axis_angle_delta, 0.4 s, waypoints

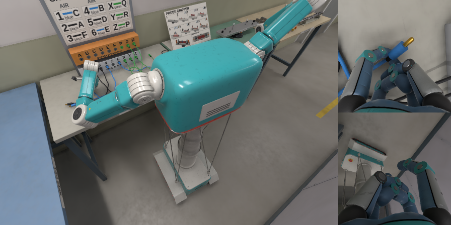R 165 -595 938, -29 -1 -96, -94 17 28, 0, tips 0 18 95, 15 0 123, 0 -16 67, -15 0 123. L 482 486 873, 35 25 -90, 73 54 43, 0, tips 0 -18 95, 15 0 124, 0 16 67, 3 0 114. Base. Camera -427 401 1597, 55 -29 -78, -45 -89 1

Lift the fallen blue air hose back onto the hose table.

right position: 0.0 0.0 0.0; thumb: 0.0 0.5 -1.2; index: 0.0 0.0 0.0; middle: 0.0 0.0 0.9; ring: 0.0 0.0 0.0
left position: 0.5 0.9 -1.4; rotation: -0.36 0.43 0.82 18.3; thumb: 0.0 -0.6 -1.0; index: -1.2 0.0 -0.6; middle: 0.0 0.1 0.9; ring: 0.4 0.0 -0.2
base: 0.0 0.0 0.0
